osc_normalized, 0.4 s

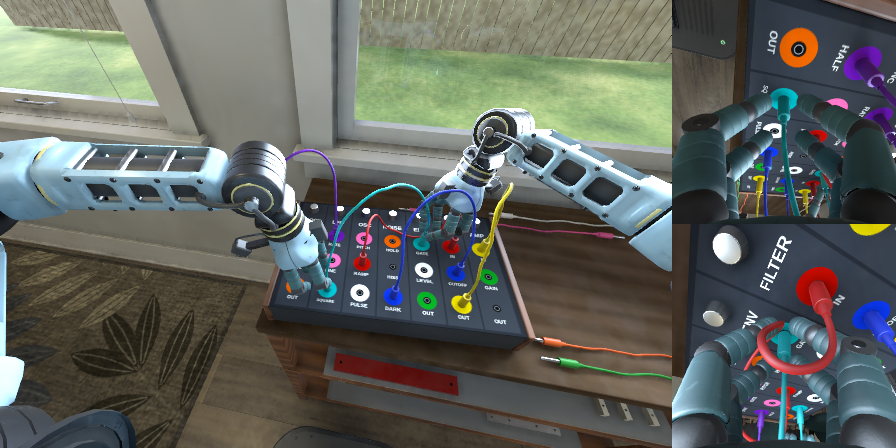R 533 -121 104, -12 22 -97, -87 -50 0, 7, tips 19 -11 131, 19 12 131, -19 12 131, -19 -12 131. L 377 94 122, 7 -25 -97, 96 26 0, 19, tips 19 18 131, 19 -17 131, -19 -18 131, -19 18 131. Base. Camera 132 14 539, 66 12 -75, 18 -98 0

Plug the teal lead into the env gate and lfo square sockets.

[0.000, 0.000, -0.019, -0.002, 0.004, 0.001, 1.00, 0.000, 0.040, -0.004, 0.000, -0.036, -0.003, 0.000, 0.006, -0.005, 0.000, -0.007, -0.005, 0.000, 0.000, 0.000, 0.000, 0.000, 0.000, 0.66, 0.000, 0.000, 0.000, 0.000, 0.000, 0.000, 0.000, 0.000, 0.000, 0.000, 0.000, 0.000, 0.000, 0.000, 0.000]
